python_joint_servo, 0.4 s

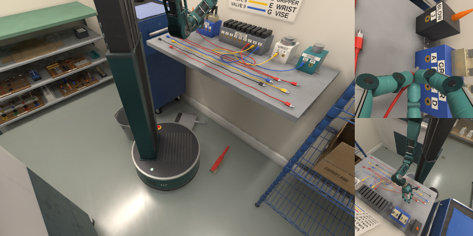R joints -56 8 100 44 -101 22, 214 444 969, 1 79 -61, 87 30 40, 4, tips 0 -10 149, 8 5 153, -10 6 150. Torso joints 789. Base. Camera 162 -794 1391, -5 69 -72, 100 4 -3
arm.servo_j([-0.973, 0.139, 1.753, 0.776, -1.769, 0.390])
arm.gripper.move(0.004)
arm.move_thumb(0.000, -0.010, 0.149)
arm.move_index(0.008, 0.005, 0.153)
arm.move_middle(-0.010, 0.006, 0.150)
torso.move(0.789)
base.move(0.000, 0.000, 0.000)

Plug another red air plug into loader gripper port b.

arm.servo_j([-1.198, 0.004, 1.913, 0.565, -1.386, 0.890])
arm.gripper.move(0.011)
arm.move_thumb(0.000, 0.010, 0.135)
arm.move_middle(0.019, -0.011, 0.125)
